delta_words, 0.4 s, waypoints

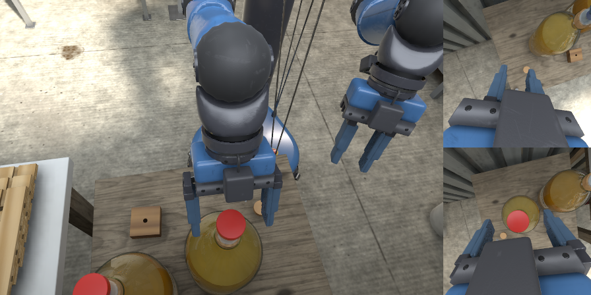R 33 397 112, 6 90 -43, -99 -1 -15, 94. L 233 402 217, -13 90 -41, -95 0 32, 37. Base. Camera 818, 4 87 50, 100 -5 0

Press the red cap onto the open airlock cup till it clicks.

R left 9 up 17 away 63 tipaway 0 L away 1 B500500500
